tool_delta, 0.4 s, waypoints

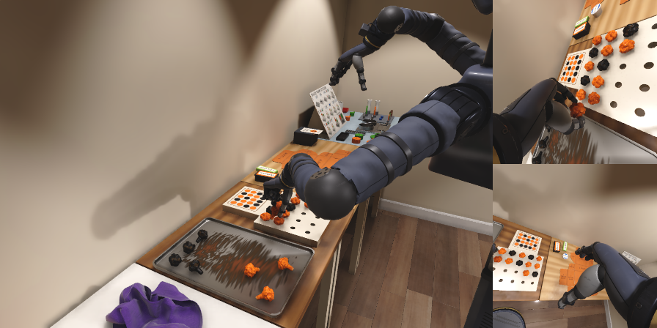R 330 197 1118, 0 100 0, -66 0 75, 96, tips 15 -12 123, 21 106 124, 4 106 125, -13 107 122, -28 104 102. L 101 569 952, -16 99 -6, 34 0 -94, 20, tips 15 -21 124, 15 -69 125, 7 -44 65, -10 -41 58, -22 -41 52. Base. Camera 673, 0 40 92, 100 -1 0

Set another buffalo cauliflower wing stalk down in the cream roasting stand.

L597459490500552506485t501491499i501508498m500499498r499499499l500500499 B500500500
